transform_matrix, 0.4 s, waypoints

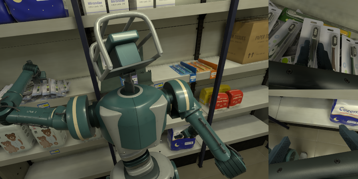R 223 -356 791, 60 23 -77, 35 -94 0, 110. L 560 573 1228, 71 30 -64, 26 -95 -17, 17. Base. Camera -456 50 1595, 87 -12 -48, -19 -98 -9
right matrix: 0.718 0.349 0.602 0.223 0.266 -0.937 0.226 -0.356 0.643 -0.002 -0.766 0.791; gripper: 0.110
left matrix: 0.655 0.256 0.711 0.560 0.044 -0.952 0.302 0.573 0.754 -0.166 -0.635 1.228; gripper: 0.017
base: 0.000 0.000 0.000

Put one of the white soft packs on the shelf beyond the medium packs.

right matrix: 0.713 0.351 0.607 0.223 0.267 -0.936 0.228 -0.356 0.649 -0.001 -0.761 0.792
left matrix: 0.660 0.255 0.706 0.540 0.037 -0.950 0.309 0.575 0.750 -0.177 -0.637 1.259; gripper: 0.014
base: 0.000 -0.001 0.000
